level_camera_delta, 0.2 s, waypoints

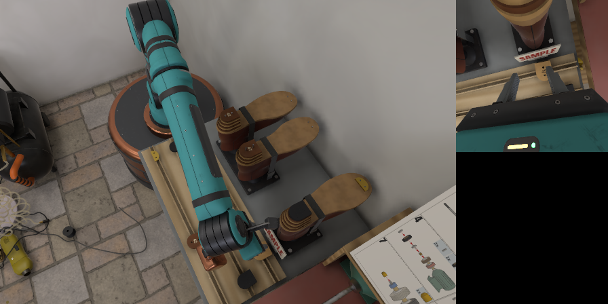R 75 853 232, 40 89 20, 44 1 -90, 56. Camera 1707, 0 86 50, 100 0 0

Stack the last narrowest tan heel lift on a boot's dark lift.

R512535479499500500500
